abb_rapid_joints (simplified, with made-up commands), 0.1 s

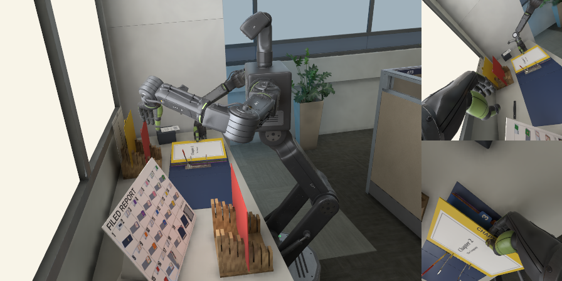R joints 38 74 -68 83 116 -60 73, 376 -358 54, -8 92 -38, 11 -37 -92, 0, tips 15 39 123, 21 51 124, 4 51 124, -13 50 122, -28 52 110. L joints 96 75 -78 99 130 -70 -45, 442 272 392, 9 -23 -97, -34 91 -25, 29, tips 15 -25 124, 21 -69 125, 4 -69 125, -12 -70 122, -27 -72 109. Torso joints 442. Base. Camera 163 1379 775, 7 -92 -38, -100 -5 -7
T_ROB_R: MoveAbsJ [38.3,74.0,-68.3,82.7,115.5,-60.3,73.0], v10, fine, tool0;
T_ROB_R: g_MoveTo 0.0;
T_ROB_R: Set_thumb [14.5,39.0,123.5];
T_ROB_R: Set_index [20.9,51.1,124.3];
T_ROB_R: Set_middle [3.6,51.1,123.6];
T_ROB_R: Set_ring [-13.0,50.4,122.0];
T_ROB_R: Set_little [-28.0,51.6,109.5];
T_ROB_L: MoveAbsJ [96.4,74.7,-78.1,99.3,130.2,-69.6,-45.4], v10, fine, tool0;
T_ROB_L: g_MoveTo 29.3;
T_ROB_L: Set_thumb [14.8,-24.7,124.5];
T_ROB_L: Set_index [21.0,-69.0,125.4];
T_ROB_L: Set_middle [4.1,-69.1,125.2];
T_ROB_L: Set_ring [-12.4,-69.6,121.7];
T_ROB_L: Set_little [-27.3,-71.6,109.3];
Set_torso [442.1];
Set_base [0.0,0.0,0.0];

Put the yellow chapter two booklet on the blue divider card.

T_ROB_R: MoveAbsJ [40.7,75.4,-70.2,89.3,103.4,-57.7,84.1], v300, fine, tool0;
T_ROB_R: Set_thumb [17.0,74.7,103.7];
T_ROB_R: Set_index [18.9,30.0,112.3];
T_ROB_R: Set_middle [4.7,45.5,121.3];
T_ROB_R: Set_ring [-12.3,47.0,120.4];
T_ROB_R: Set_little [-26.5,48.9,108.8];
T_ROB_L: g_MoveTo 28.9;
T_ROB_L: Set_thumb [14.8,-24.8,124.5];
T_ROB_L: Set_index [20.9,-68.1,125.6];
T_ROB_L: Set_middle [4.1,-69.4,125.2];
T_ROB_L: Set_ring [-12.4,-70.3,121.7];
T_ROB_L: Set_little [-27.2,-71.4,109.3];
Set_base [0.1,-0.2,0.0];
